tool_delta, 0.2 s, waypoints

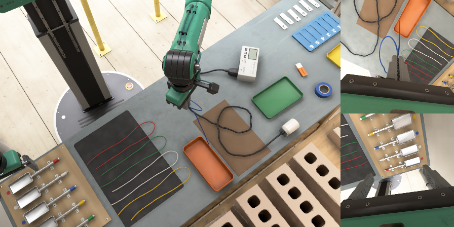R -503 998 257, 0 100 0, -89 0 -46, 110. L 5 967 469, 7 100 -5, -55 -1 -83, 2. Base. Camera 1252, -4 91 41, 100 4 0

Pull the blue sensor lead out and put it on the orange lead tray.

R500500500500500500500 L504495500500500497498 B500500500
